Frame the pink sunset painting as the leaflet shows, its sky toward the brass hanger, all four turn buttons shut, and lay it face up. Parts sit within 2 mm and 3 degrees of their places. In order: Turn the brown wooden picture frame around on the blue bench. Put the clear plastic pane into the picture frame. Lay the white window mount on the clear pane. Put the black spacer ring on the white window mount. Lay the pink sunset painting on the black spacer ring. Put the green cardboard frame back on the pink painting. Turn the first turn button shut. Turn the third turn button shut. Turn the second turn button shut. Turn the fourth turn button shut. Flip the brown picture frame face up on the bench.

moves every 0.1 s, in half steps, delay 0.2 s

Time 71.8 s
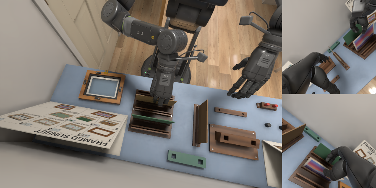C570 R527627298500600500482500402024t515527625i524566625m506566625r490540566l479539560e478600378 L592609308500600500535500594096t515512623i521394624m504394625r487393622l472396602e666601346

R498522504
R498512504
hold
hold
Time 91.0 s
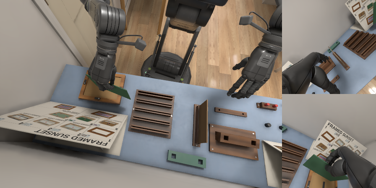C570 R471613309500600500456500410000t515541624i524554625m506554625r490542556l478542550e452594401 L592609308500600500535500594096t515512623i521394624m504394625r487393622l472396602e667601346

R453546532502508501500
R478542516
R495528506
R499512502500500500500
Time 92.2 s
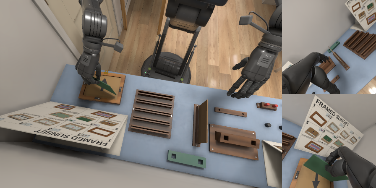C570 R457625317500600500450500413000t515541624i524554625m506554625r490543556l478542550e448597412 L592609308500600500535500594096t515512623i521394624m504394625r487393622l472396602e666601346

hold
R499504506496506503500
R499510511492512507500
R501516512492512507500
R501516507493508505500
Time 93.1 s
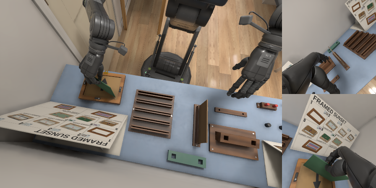C570 R457629318495600494444493417000t515541624i524554625m506554625r490543556l478542550e449600415 L592609308500600500535500594096t515512623i521394624m504394625r487393622l472396602e666602346

R499496475500468500500
R499496475497464501500
R497498483492466503500
R499500493487468503500
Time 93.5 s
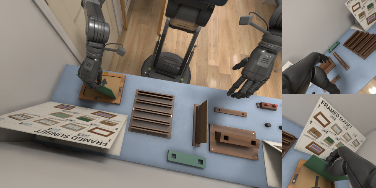C570 R457630313496600494463493407000t515541624i524554625m506554625r490543556l478542550e448599414 L592609308500600500535500594096t515512623i521394624m504394625r487393622l472396602e666601346

R501500507481472502500
R501502516476480504500
R503504530470490505500
R507508539466498505500
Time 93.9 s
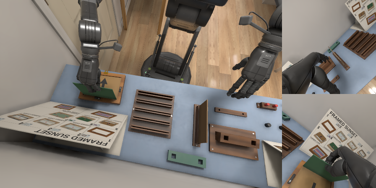C570 R457631311497598482485482403000t515541624i524554625m506554625r490543556l478542550e446599422 L592609308500600500535500594096t515512623i521394624m504394625r487393622l472396602e666601346

R508510542467502504500
R507512539470502503500
R505512530477502502500e511518555
R503508521484502501500t501510497i499494498m500495498e509512536
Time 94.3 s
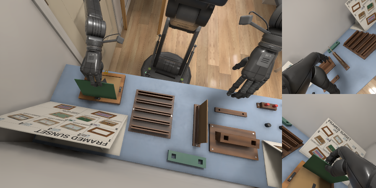C570 R458632318494591460488459410000t515541624i524554625m506554624r490543556l478542550e446603438 L592609308500600500535500594096t515512623i521394624m504394625r487393622l472396602e666602346

R502506514t500503499i500498499m500498499
R503506513t500499500i500501500m500501500
R503504513t500499500i500502500
R503504513t500499500i500502500m500502500
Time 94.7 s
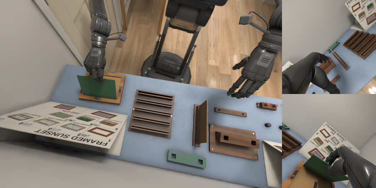C570 R458634322493587451487450414000t515540624i524554625m507554625r490543556l478542550e447604444 L592609309500600500535500594096t515512623i521394624m504394625r487393622l472396602e666602346

R503502513t500498500i500503500m500503500
R504504515i500502500m500502500
R502508519504500500500t500493500i500507500m500507500r500498502l500499502
R504512520509500500500t500498500i500502500m500502500r500497503l500498504
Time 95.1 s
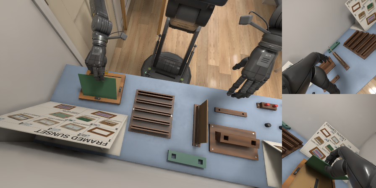C570 R459635325493587451487450414004t515538624i524556625m507556625r490543556l478542550e448604446 L592609308500600500535500594096t515512623i521394624m504394625r487393622l472396602e666602346

R504516520512500499500t500493500i500507500m500506500r500497504l500499502
R503522517513500497500t500497500i500502500m500502500r500499506l501499505
R502524514513500497500t500492500i500507500m500507500
R503526513513500497500t500498500i500502500m500502500l500500503
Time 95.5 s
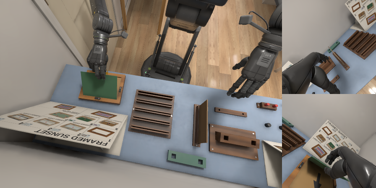C570 R459638330493590457487456411016t515531624i524563625m507562625r490540560l478540553e446602449 L592609308500600500535500594096t515512623i521394624m504394625r487393622l472396602e666602346

R504528511513500497500t500494500i500507500m500507501r500500502l500500502
R503530508513498497500t501498500i500502500m500502501r500500502
R502530505512498499500t501493500i500507500m500507500r500500502
R501530503510500498500t500498500i500501500m500502500l500500501
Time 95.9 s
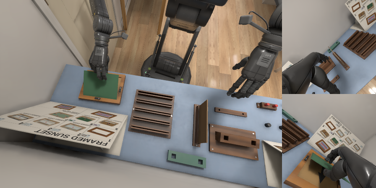C570 R460644333495593464486464408025t514527625i524567625m507567625r490540564l478540557e446601448 L592609308500600500535500594096t515512623i521394624m504394625r487393622l472396602e666602346

R502528501510500498500t500494500i500506500m500506500
R501524498510500498500t500499500i500502500m500502500
R500518496507500499500t500493500i500507500m500507500l501499501
R500514496505500498500t500494500m500505500
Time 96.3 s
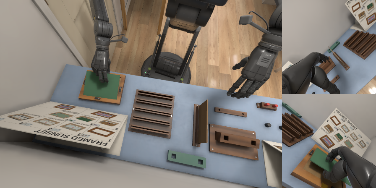C570 R460652334496596473487472405039t515520625i524573625m507574625r490540566l478540559e446602446 L592609309500600500535500594096t515512623i521394624m504394625r487393622l472396602e666602346

R501508498t500494499
R501502503t500498500
R501500507t500501500
R502498510
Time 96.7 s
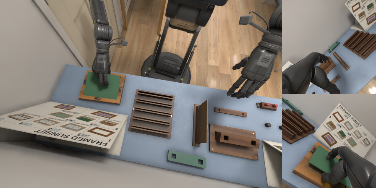C570 R460655333497597476486476404051t515513624i524579625m507579625r490540566l479539560e447603444 L592609308500600500535500594096t515512623i521394624m504394625r487393622l472396602e666602346

R502498510
R502498510
R503498513
R501498512
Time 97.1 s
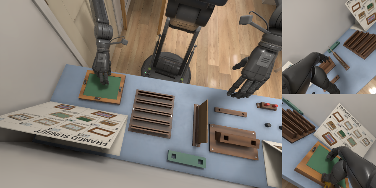C570 R460655335497597476486476404050t515514624i524579625m507579625r490540566l479539560e446602446 L592609308500600500535500594096t515512623i521394624m504394625r487393622l472396602e666602346

hold
R501498503
hold
hold
